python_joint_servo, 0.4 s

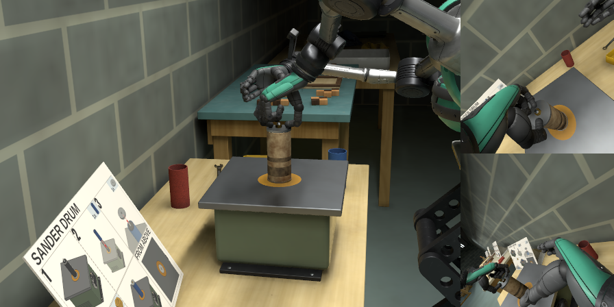R joints 33 54 -18 85 133 -64 9, 522 -228 337, -26 95 -18, 96 27 0, 96, tips 15 -12 123, 21 106 124, 4 106 125, -13 107 122, -28 104 102. L joints 130 24 -119 118 73 -67 100, 453 11 286, -1 1 -100, -100 -4 1, 13, tips 17 -28 107, 17 -67 108, 7 -44 74, -10 -40 66, -21 -39 59. Torso joints 266. Base. Camera 237 1272 633, 24 -92 -30, -97 -24 -4
right.servo_j([0.582, 0.951, -0.321, 1.479, 2.321, -1.117, 0.152])
right.gripper.move(0.096)
right.move_thumb(0.015, -0.012, 0.123)
right.move_index(0.021, 0.106, 0.124)
right.move_middle(0.004, 0.106, 0.125)
right.move_ring(-0.013, 0.107, 0.122)
right.move_little(-0.028, 0.104, 0.102)
left.servo_j([2.268, 0.413, -2.074, 2.064, 1.278, -1.170, 1.751])
left.gripper.move(0.013)
left.move_thumb(0.017, -0.028, 0.107)
left.move_index(0.017, -0.067, 0.108)
left.move_middle(0.007, -0.044, 0.074)
left.move_ring(-0.010, -0.040, 0.066)
left.move_little(-0.021, -0.039, 0.059)
torso.move(0.266)
base.move(0.000, 0.000, 0.000)

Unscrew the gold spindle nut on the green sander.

right.servo_j([0.583, 0.952, -0.320, 1.480, 2.322, -1.118, 0.153])
left.servo_j([2.209, 0.646, -2.089, 2.045, 1.448, -0.707, 0.739])
left.gripper.move(0.012)
left.move_index(0.017, -0.066, 0.108)
left.move_middle(0.007, -0.044, 0.075)
left.move_ring(-0.010, -0.040, 0.065)
left.move_little(-0.021, -0.040, 0.059)
torso.move(0.265)
